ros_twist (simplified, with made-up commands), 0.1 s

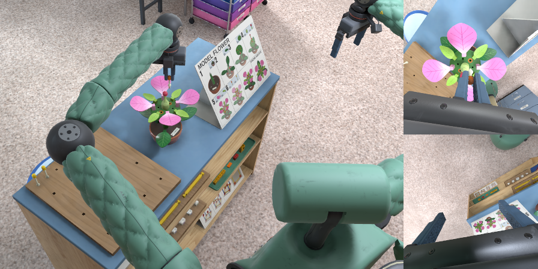R 494 -651 429, 0 0 -100, 0 100 0, 110. L 830 -157 290, 0 0 -100, -62 -78 0, 11. Camera -77 450 1293, 48 -42 -77, -60 -80 5

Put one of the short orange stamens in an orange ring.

right_twist: {linear: {x: 0.000, y: 0.000, z: 0.000}, angular: {x: 0.00, y: 0.00, z: 0.00}}
right_gripper: {position: 0.110}
left_twist: {linear: {x: -0.002, y: 0.000, z: -0.141}, angular: {x: 0.00, y: 0.00, z: 0.00}}
left_gripper: {position: 0.000}
